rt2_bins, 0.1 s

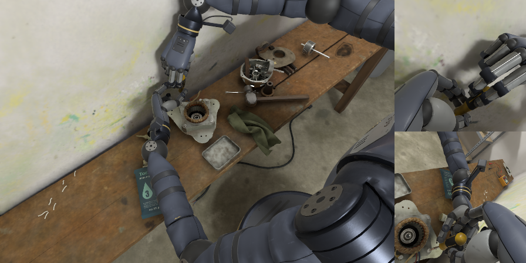R 597 89 192, 15 1 -99, -38 93 -4, 27, tips 15 26 124, 23 68 125, 6 69 125, -10 40 65, -21 39 59. L 601 94 147, 7 -100 -6, -99 -6 -14, 14, tips 15 -32 125, 24 -61 125, 7 -61 125, -10 -42 56, -22 -42 51. Base. Camera 137 405 783, 41 -33 -85, -66 -75 -3

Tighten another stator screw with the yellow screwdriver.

0 128 128 128 128 128 128 181 128 127 128 128 128 128 128 128 128 128 128 128 128 128 128 128 128 128 128 128 128 255 128 128 128 128 128 128 128 128 128 128 128 128 128 128 128 128 128 128
